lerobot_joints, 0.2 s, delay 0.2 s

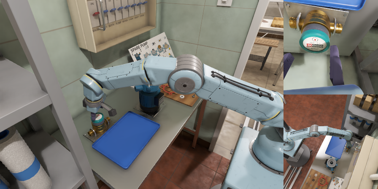R joints -29 62 -10 47 -11 70 -21, 727 312 119, 20 8 -98, -39 92 -1, 72. Torso joints 501. Camera 225 606 625, 50 -64 -59, -80 -60 -3
{"j1.pos": -28.8, "j2.pos": 61.7, "j3.pos": -9.5, "j4.pos": 47.0, "j5.pos": -10.7, "j6.pos": 69.7, "j7.pos": -20.6, "grip.pos": 100, "t1.pos": 500.6}

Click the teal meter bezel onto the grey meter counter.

{"j1.pos": -30.1, "j2.pos": 49.1, "j3.pos": -9.1, "j4.pos": 66.4, "j5.pos": -8.7, "j6.pos": 61.5, "j7.pos": -18.4, "grip.pos": 100, "t1.pos": 500.5}
